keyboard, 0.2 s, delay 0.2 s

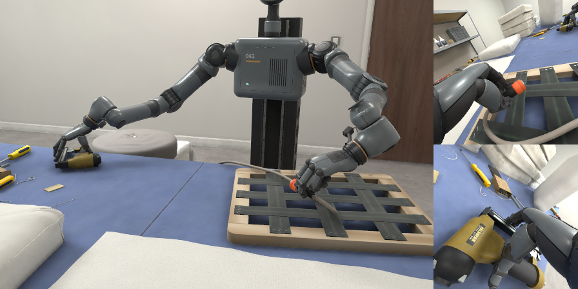R -538 458 1320, -11 99 -3, -95 -11 -28, 96, tips 15 -31 112, 29 106 123, 6 101 126, -17 102 122. L 232 386 870, -35 92 17, 88 26 40, 11, tips 16 -33 123, 25 -63 125, 6 -57 125, -14 -43 56. Camera 481, 0 29 96, 100 -1 0

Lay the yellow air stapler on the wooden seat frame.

R> d2 w1 thumb 0 -4 -3 index 1 7 -6 middle 0 7 -5 ring 0 3 -3 L> x11
